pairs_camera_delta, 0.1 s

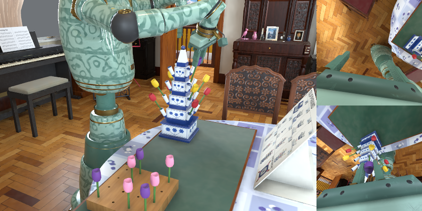R 149 -165 1005, -11 70 70, -67 47 -58, 24. L 126 -409 1541, -1 94 34, -15 34 -93, 110. Base. Camera 568, 1 -94 -34

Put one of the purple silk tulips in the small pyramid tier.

R: position x=+2 y=+1 z=+10 rotation rx=+0.1 ry=+0.2 rz=-0.1 grip=-4 | L: position x=+0 y=+0 z=+0 | base forward=+0 left=+0 turn_left=+0.0
